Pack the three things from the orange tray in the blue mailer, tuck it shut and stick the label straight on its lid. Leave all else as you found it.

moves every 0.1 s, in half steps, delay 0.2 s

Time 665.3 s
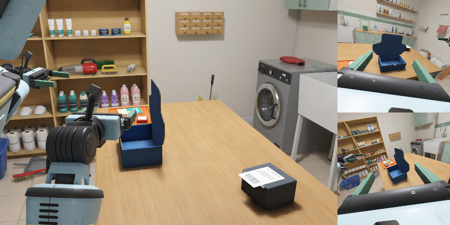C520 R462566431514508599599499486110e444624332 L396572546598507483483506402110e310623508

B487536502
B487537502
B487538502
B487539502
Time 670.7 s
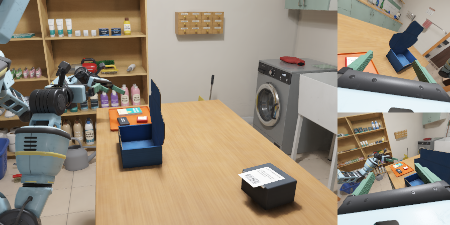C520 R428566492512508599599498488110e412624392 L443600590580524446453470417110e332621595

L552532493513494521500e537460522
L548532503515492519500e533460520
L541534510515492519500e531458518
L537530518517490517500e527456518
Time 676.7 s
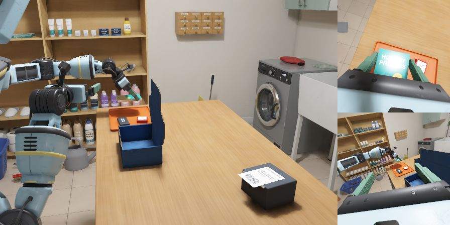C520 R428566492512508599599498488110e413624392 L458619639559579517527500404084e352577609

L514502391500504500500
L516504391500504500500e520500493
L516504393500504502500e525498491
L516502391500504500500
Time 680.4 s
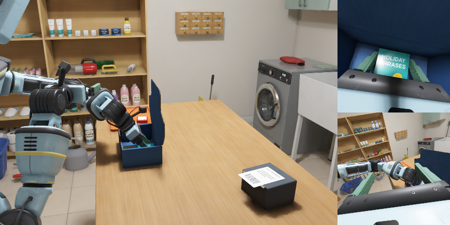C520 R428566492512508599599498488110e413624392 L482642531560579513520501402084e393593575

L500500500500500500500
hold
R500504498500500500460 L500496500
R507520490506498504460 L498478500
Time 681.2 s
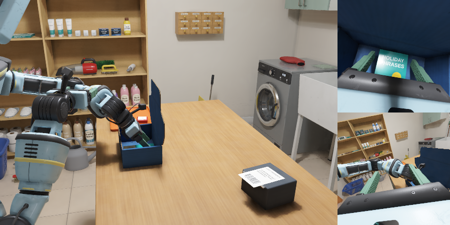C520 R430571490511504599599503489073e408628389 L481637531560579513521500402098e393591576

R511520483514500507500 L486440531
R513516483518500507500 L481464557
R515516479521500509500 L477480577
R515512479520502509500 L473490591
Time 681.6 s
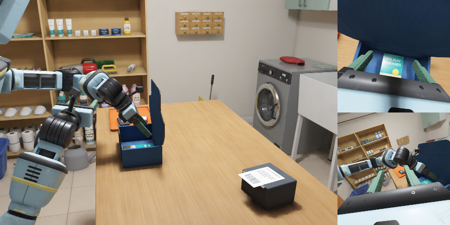C520 R433578485509493599599511492056e398634384 L479620534560579513521500402109e393583580

R513504481516502507500 L470494596
R515502481518504507500 L466502600e432490560
R521502477521506509500 L464504598500498498500e429490556
R523500475523506509500 L460508596502498496500e423496552
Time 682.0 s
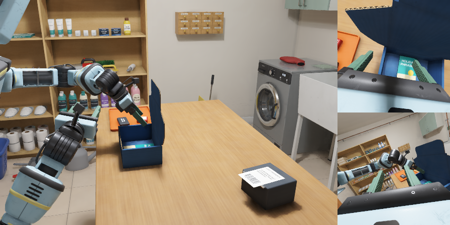C520 R436580481511480597598519493056e390639383 L473617552560579513521500402109e381581593

R521494475522506507500 L455514592502496494500e421498545
R521494477520506507500 L451520589500494494500
R521494477520506507500 L447524587500494494500
R528492474523508509500 L445524585502494494500
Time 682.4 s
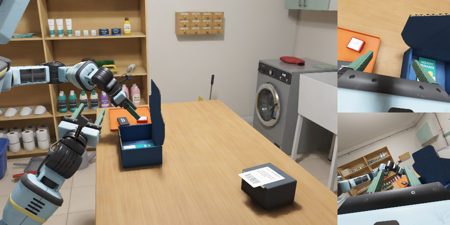C520 R441580476516466592596526492056e382644387 L464619572562577515523501403109e365580604

R536490466527510514500 L443526585502494492500
R540486464527510514500 L445526583502494492500
R540488464527510514500 L450524575502494494500
R532490472521508511500 L461518558500496496500
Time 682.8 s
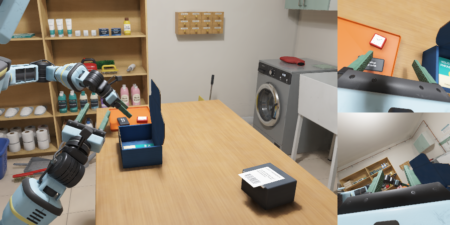C520 R447578470525452584594535492056e377647393 L452624591565574519527501404109e346579611

R521494481516506509500 L472514538500498496500
R513498491 L485508521
R504500496
hold
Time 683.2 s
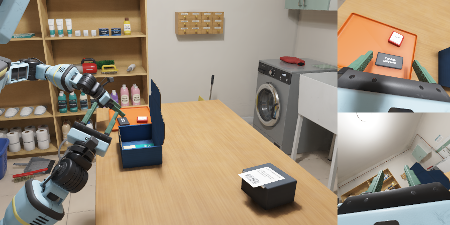C520 R454575464534442574590543493056e374649400 L443628604567571521530500404109e333577613

R500500500
hold
hold
L510520503
L520540503
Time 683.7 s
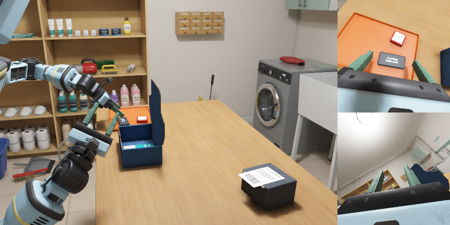C520 R454576463534441573590544493056e374649400 L442628605567571521530501405109e333577613

L520546503
L516540505e518508497
L508534502
L504524500
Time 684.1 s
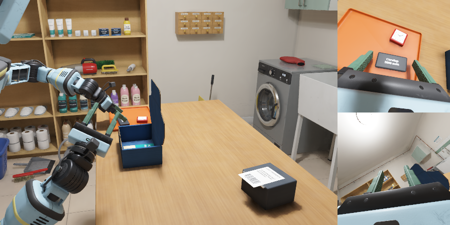C520 R454576463534441573590544493056e374649400 L445635605567571521530501404109e336580612

L500516500
hold
hold
L500500500500500500460
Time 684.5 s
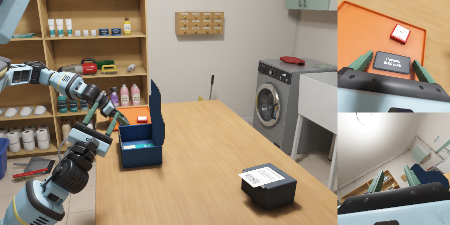C520 R454576463534441573590544493056e374649400 L446641606567571521530501404109e338581612

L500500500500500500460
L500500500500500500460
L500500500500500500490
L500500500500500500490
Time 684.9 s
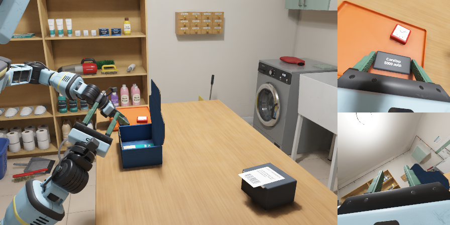C520 R454576463534441573590544493056e374649400 L446641606567571521530501404096e338581612

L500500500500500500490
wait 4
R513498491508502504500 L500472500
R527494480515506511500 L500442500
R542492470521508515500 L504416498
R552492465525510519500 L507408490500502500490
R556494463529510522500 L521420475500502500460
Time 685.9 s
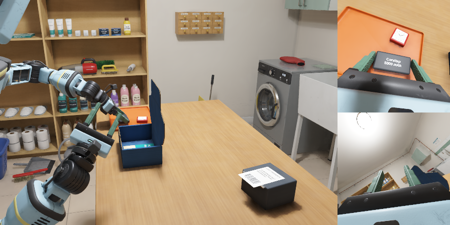C520 R457575461538439569588548494056e374649402 L446635606567571522530501405097e337579612

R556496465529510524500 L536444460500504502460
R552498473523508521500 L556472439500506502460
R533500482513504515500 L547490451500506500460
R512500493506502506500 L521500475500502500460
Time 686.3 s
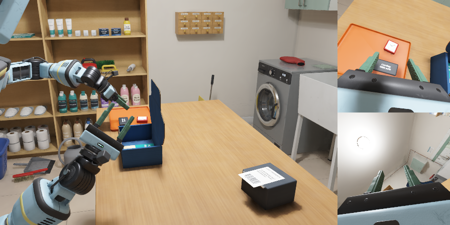C520 R468574454552434554579561499056e375649409 L451619601568571520528501404071e341577612

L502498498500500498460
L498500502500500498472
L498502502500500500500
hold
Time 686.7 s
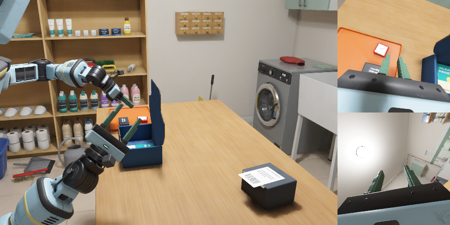C520 R473573452558434548575566501056e376648410 L457617594568571519526501403014e348579610

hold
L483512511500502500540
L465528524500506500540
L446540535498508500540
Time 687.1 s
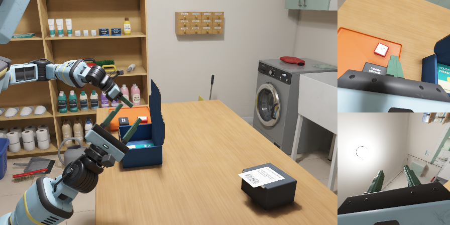C520 R473573452558434548575566501056e376648410 L457617594568571519526501403000e348579610

L440544539498510500540
L448538535500508500540
L465528524500506500540
L481514511500504500540
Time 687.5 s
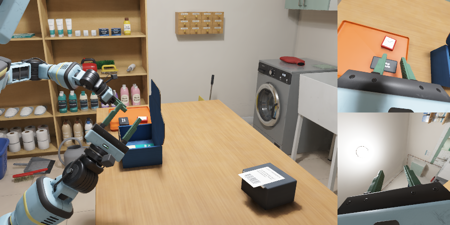C520 R473573452558434548575566501056e376648410 L446625601569571515521500402045e336577613

L494506504500502500535
hold
hold
L514518503500498500500
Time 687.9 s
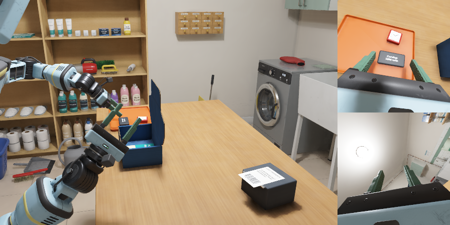C520 R473573452558434548575566501056e376648410 L441628604570571512517500402102e330576613

L526538506
L526546504
L522540503500498500500
L512534503
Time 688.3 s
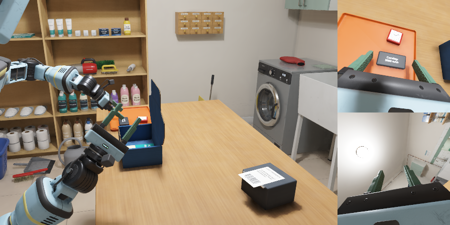C520 R473573452558434548575566501056e376648410 L444632605569571513518500402109e333578613

L504526502
L500514500
L500504500
hold
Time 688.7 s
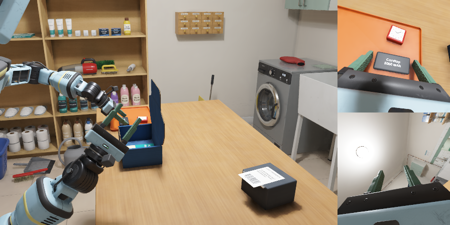C520 R473573452558434548575566501056e376648410 L447640605569571513519500402109e337581612

L500500500500500500460
L500500500500500500460
L500500500500500500460
L500500500500500500490
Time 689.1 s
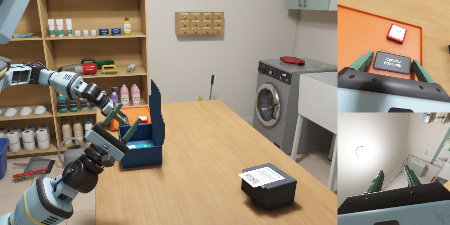C520 R473573452558434548575566501056e376648410 L447641605569571513519500402099e337582612

L500500500500500500490
L500500500500500500490
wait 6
R521500491510502509500 L500472500
R543502482517504519500 L500444500
R555504481521504525500 L504416498
R557506483522502527500 L507408490
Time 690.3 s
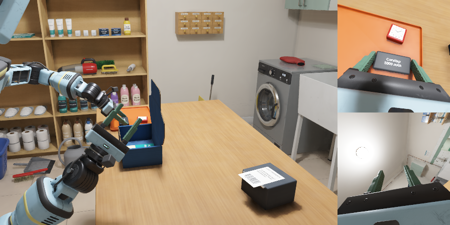C520 R474573451560434546573568503056e377648410 L447639605569571513519500402095e337581612

R553506487520502527500 L519418477e516478501
R545508493517502525500 L534442460e542494494
R538510496513500521500 L554468439e565510488
R536508500513498521500 L567490424500498500500e585520479
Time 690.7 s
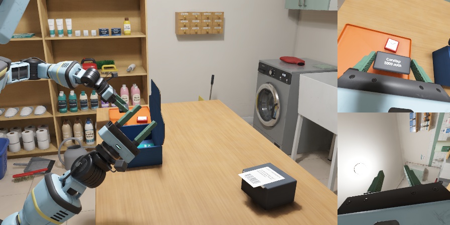C520 R487574448574442535557581514056e386644401 L450620602569571513519500402095e340577612

R542510506515496525500 L569500416e592522471
R548510509514496531500 L565502410e590520465
R547512515514494533500 L554504403e582518463
R543514521512492535500 L542504396e579516459
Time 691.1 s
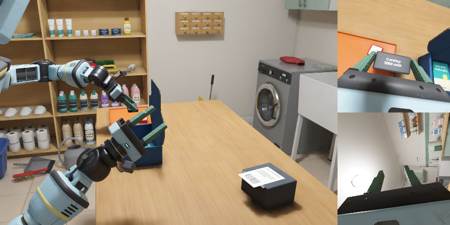C520 R495576448581450531545587522056e393640394 L462617588569571514520500402095e354580609

R541514526512492535500 L530504394e573516456
R536510528510492533500 L524502391e569514454
R529512524508492527500 L520504391e567514448
R519506515505494516500 L520500391e568512442
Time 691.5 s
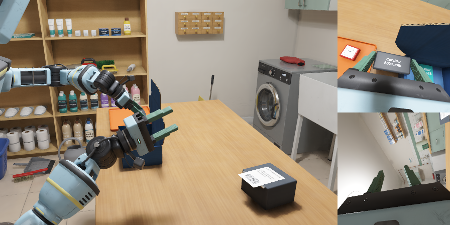C520 R504579452590469531521592533056e405630388 L472618566569571514520500402095e371583600

R508502506502496508500 L520502391e566510438
R502502502 L518504397e560508435
L515500419
L509500444
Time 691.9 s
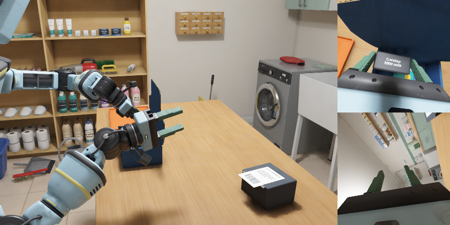C520 R509581456592480533506593537056e410625387 L477619543569571514520500402095e385586588

L504502474
L500500492
hold
L500500500
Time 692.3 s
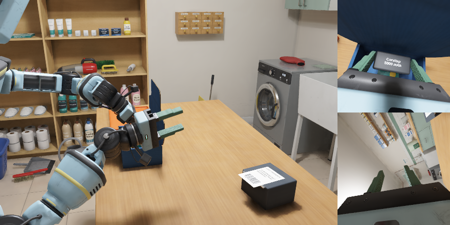C520 R509581455592480534506593537056e410624387 L480619530569571514520500402095e392587579

L502502500
L508518502
L516538505500498500500
L514552505
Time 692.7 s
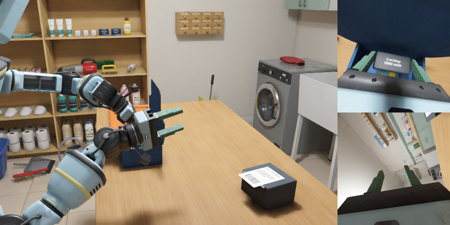C520 R509580456592480534506593537056e410624387 L480620530569571514520500402095e392587579

L508556502
L502552500
L500544498
L500532498
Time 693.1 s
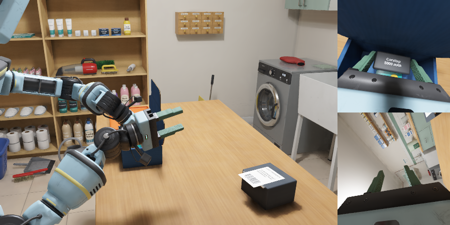C520 R509581456592480534506593537056e410624387 L483632531569571515521500402095e392593577

L500522500
L500510502
hold
hold
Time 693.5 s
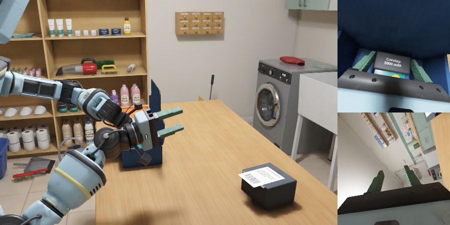C520 R509581456592480534506593537056e410624387 L483637531569571515520500402095e391596576

hold
L500498500500500500514
hold
hold
hold
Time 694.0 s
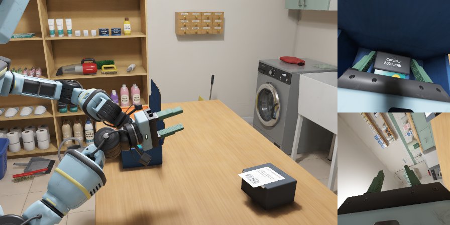C520 R509581456592480534506593537056e410624387 L483637531569571515520500402103e391596576

R502502506502498504500 L498488500
R503502518501496512500 L496462500e506476508
R506500530501492520500 L494434502
R508502541500486528500 L490418503
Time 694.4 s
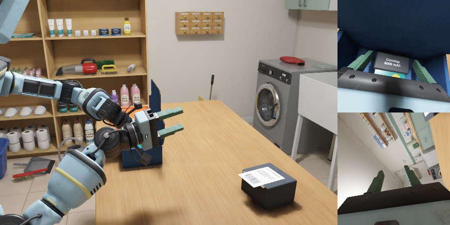C520 R509581456592482534504593538056e410624387 L482636531569571514520500402109e391596577

R505504544500484532500 L487422517500500500465
R503504548498484534500 L482440539
R497502548496482534500 L476466565
R491498546494482534500 L473484589
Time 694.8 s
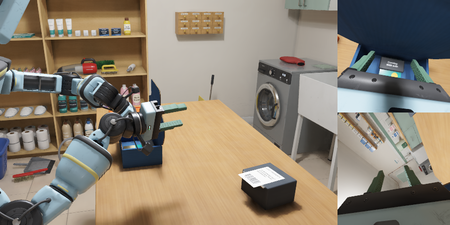C520 R510582465590501543481591537056e417616387 L480619533570570514520500402093e391588580

R486498541494484532500e530442504 L470496600e434484566
R482496537492484528500 L472498605500502500500
R480494531493486524500 L474500607500504500500
R480496527491488521500 L476510607500504500500
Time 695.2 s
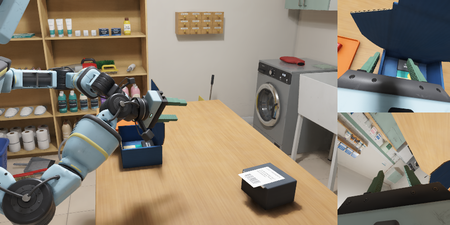C520 R508581475580526554454584529056e426601388 L473616555570570514520500402074e377584596

R477492525491486523500 L480514607500506498500
R469490522486484527500 L484522607500508498500
R463486520484484529500 L488524605500510496500e434488532
R457482518482484527500 L490528604500512496500
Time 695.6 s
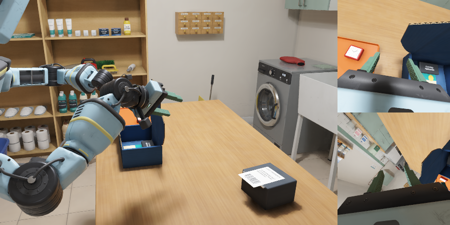C520 R504580480570541558439577519056e429595390 L468618575570570512516500401074e365583603

R453482511480486527500 L490528602500512496500
R450478503478486527500 L490530600500512496500
R450478499476486527500 L491524588500510496500
R450478497477486525500 L492518566500508498500
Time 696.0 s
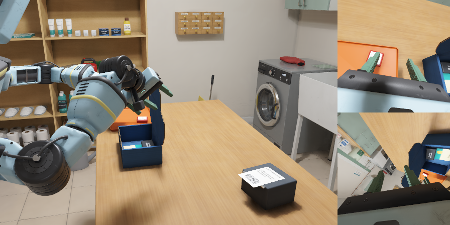C520 R494576483553562558424564502056e432585394 L466624597573568506508500400074e352581609

R456480497481488521500 L498510538
R466486496485490515500
R480492497491494510500 L500502502500500500500
hold
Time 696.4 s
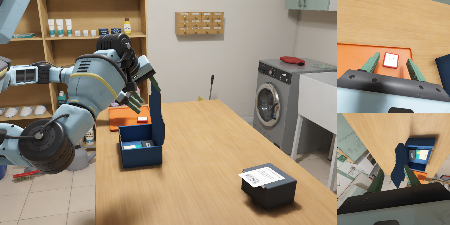C520 R483571482535578551414549484056e434573399 L464627610574567502503500400074e348581610

hold
hold
hold
L510522501
L520542501500498500500
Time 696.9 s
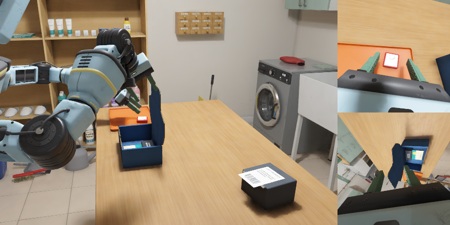C520 R482571482533580550414547482056e435572400 L464627610574567502503500400074e348582610

L522550501
L518544501
L510538501e514508493
L504528500
